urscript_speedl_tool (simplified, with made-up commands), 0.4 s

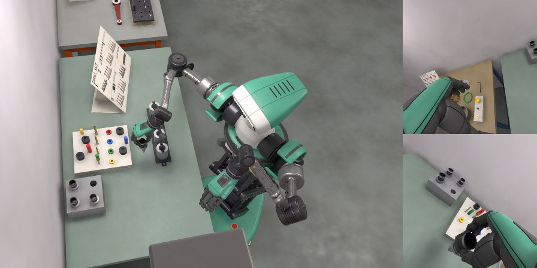R -163 1615 934, 0 100 1, -98 0 -20, 24, tips 15 26 124, 24 66 126, 6 64 125, -10 43 56, -22 42 51. L 147 1294 541, 0 100 0, 75 0 66, 96, tips 15 12 123, 21 -106 124, 4 -106 125, -13 -107 122, -28 -104 102. Base. Camera 1834, 7 85 52, 100 -8 0

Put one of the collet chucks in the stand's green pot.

right: speedl(in_tool([0.000, 0.001, 0.000, 0.00, 0.00, 0.00]), a=5)
right: rq_move(232)
right: set_thumb([0.000, 0.000, 0.000])
right: set_index([0.000, 0.000, 0.000])
right: set_middle([0.001, 0.002, 0.003])
right: set_ring([0.000, 0.000, 0.000])
right: set_little([0.000, 0.000, 0.000])
left: speedl(in_tool([0.001, -0.001, 0.000, 0.00, 0.00, 0.00]), a=5)
left: rq_move(0)
left: set_thumb([0.000, 0.000, 0.000])
left: set_index([0.000, 0.000, 0.000])
left: set_middle([0.000, 0.000, 0.000])
left: set_ring([0.000, 0.000, 0.000])
left: set_little([0.000, 0.000, 0.000])
set_base([-0.047, 0.015, -0.001])
